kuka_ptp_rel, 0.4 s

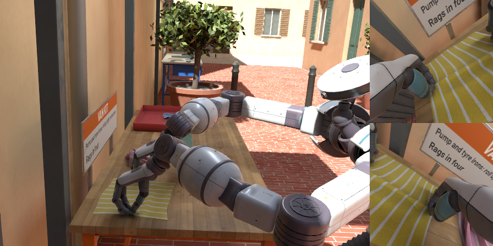R joints 131 34 -95 96 56 -72 71, 886 -68 869, 4 0 -100, 100 -6 4, 0, tips 22 53 150, 29 70 153, 6 70 153. L joints 117 43 -74 94 55 -72 47, 905 182 870, 5 1 -100, -100 8 -5, 0, tips 22 -52 150, 30 -69 153, 6 -70 153. Torso joints 268. Base. Camera 758 1289 1459, -1 -97 -26, -100 0 4

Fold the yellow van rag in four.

R: PTP_REL {A1 0.25, A2 0.02, A3 0.26, A4 0.07, A5 0.28, A6 -0.33, A7 -0.18}
L: PTP_REL {A1 0.27, A2 -0.02, A3 0.21, A4 0.06, A5 0.23, A6 -0.37, A7 -0.11}
